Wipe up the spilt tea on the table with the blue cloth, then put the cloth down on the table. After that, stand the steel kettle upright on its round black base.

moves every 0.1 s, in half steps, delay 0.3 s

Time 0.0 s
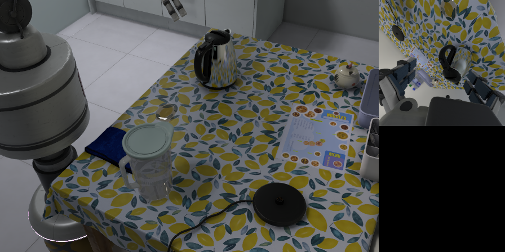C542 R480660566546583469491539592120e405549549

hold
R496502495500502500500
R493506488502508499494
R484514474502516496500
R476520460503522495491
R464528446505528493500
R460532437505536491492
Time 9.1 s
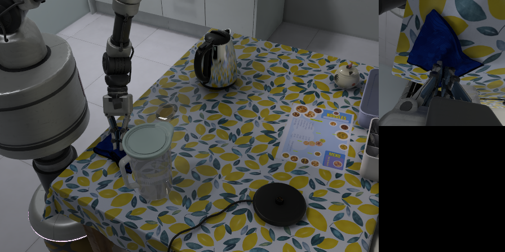C542 R428725484496586449600500492006e447590517

hold
hold
hold
hold
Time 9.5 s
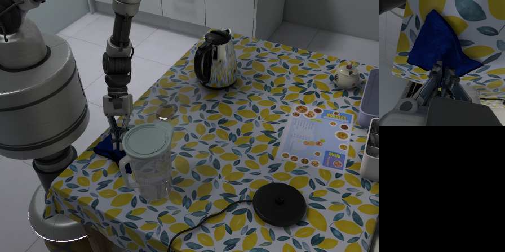C542 R428725484496586449600500492006e447590517

hold
hold
hold
R503490503
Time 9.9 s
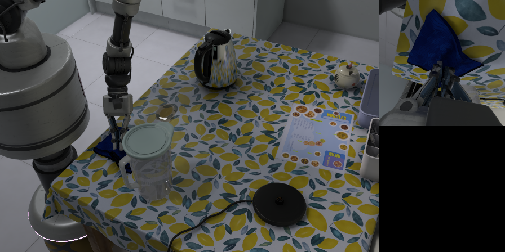C542 R428725484496586449600500492006e447590517

R506476508500498500500
R515460516500490500490
R522452524500480500500
R528456529500472500500
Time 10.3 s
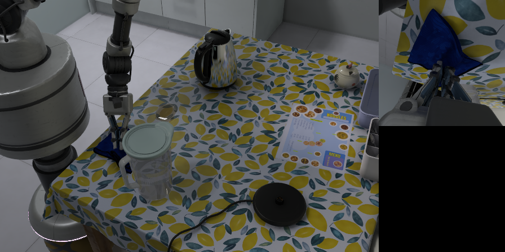C542 R429724484496586449600500492006e447589518

R531466532499468498500
R531476532497464500500
R531484532497462500500
R530492530499460498500
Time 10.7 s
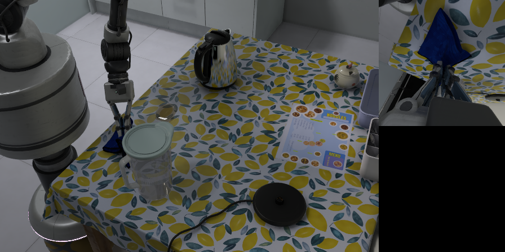C542 R434715489504586449600500508005e442580522

R531496529499460498500
R530498530500462500500
R530500530500462500500
R527502530499462498500
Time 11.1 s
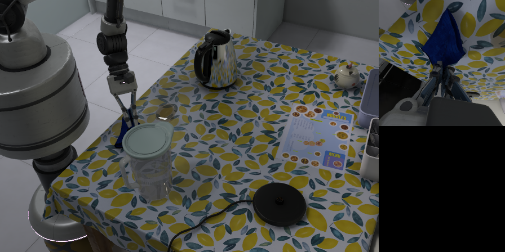C542 R440712496519585450594499534005e440577529

R527506527499464498500
R525510528500466500500
R527514527500468500500
R527520527499468498500
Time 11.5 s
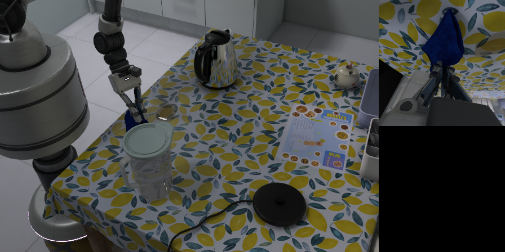C542 R446712502532584456581500558005e439577533

R525526528499470498500
R524536527500474500500
R523544525500480500500
R517544517500486500500
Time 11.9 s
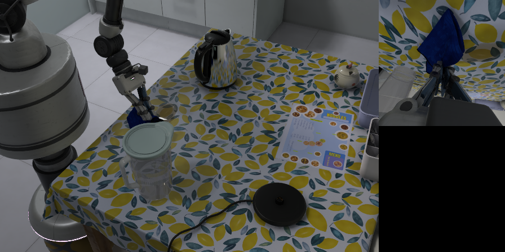C542 R451716507541584464566500575005e441581535

R510534512
R505518506
hold
hold
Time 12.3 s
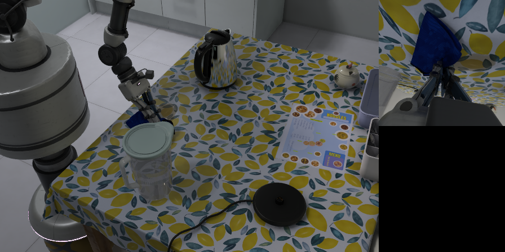C542 R455724512545584469556501583005e444590537

hold
hold
R503510500
hold
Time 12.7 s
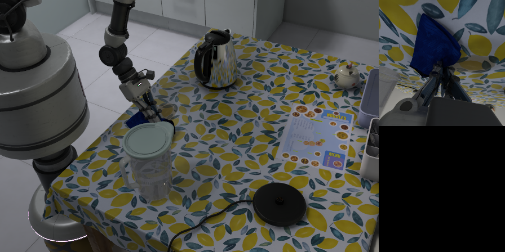C542 R455724512545584469556501583005e444591538

R499510508502498499500
R492510525502494499500
R488510546503492500500
R487510564503490500500
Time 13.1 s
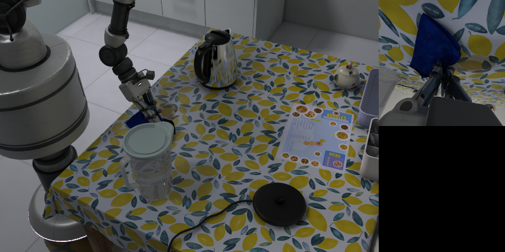C542 R455724512545584469556501583005e444591537

R498510574503488500500
R510510576503486500500
R522510575503488500500
R533510573503488500500
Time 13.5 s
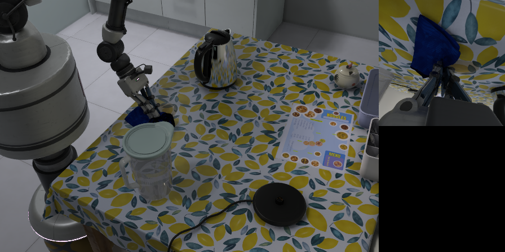C542 R454724522548583471550501586005e441591546

R541508570503490500500
R547508565503490500500
R556508557
R566508547504496499500
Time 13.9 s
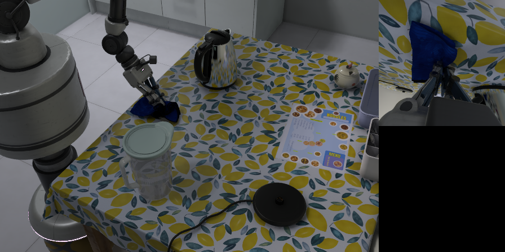C542 R458725536549583475543501590005e436590557

R571506525
R566506493503502497500
R549508463500508497500
R527506437500510497500
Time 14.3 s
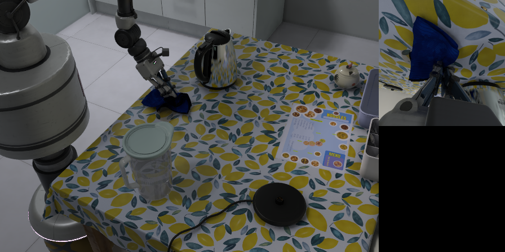C542 R469725546549584478539501592005e434589559

R505506424499510498500
R489506419500512500500
R476506422500512500500
R465508425498512501500
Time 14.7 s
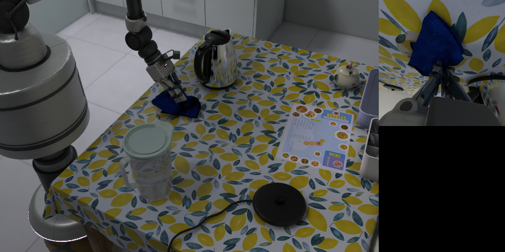C542 R477725539549584476544500590005e438589552

R458508429498510501500
R452506434498510501500
R442506441498510501500
R434506453498508501500
